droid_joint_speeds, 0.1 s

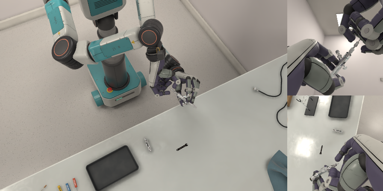R joints 91 14 -63 81 53 -100 170, 672 16 1121, 64 54 -55, 3 -74 -68, 4, tips 18 32 104, 18 64 105, 6 37 87, -9 31 78, -18 32 70. L joints 31 -6 -10 93 -41 -8 75, 710 51 1080, 89 -44 -12, -34 -46 -82, 21, tips 15 -29 122, 24 -65 123, 6 -66 123, -8 -29 64, -17 -31 56. Torso joints 371. Camera 1019 -266 1928, -42 20 -89, 45 89 -1

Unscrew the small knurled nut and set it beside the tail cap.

[0.00, 0.00, 0.00, 0.01, 0.00, -0.01, 0.01, 0.97, 0.000, 0.010, 0.000, 0.000, -0.010, -0.005, 0.000, 0.000, 0.000, 0.000, 0.000, 0.000, 0.000, 0.000, 0.000, 0.00, 0.00, 0.00, 0.00, 0.00, 0.00, 0.00, 0.94, 0.000, 0.000, 0.000, 0.000, 0.000, 0.000, 0.000, 0.000, 0.000, 0.000, 0.000, 0.000, 0.000, 0.000, 0.000, 0.000]
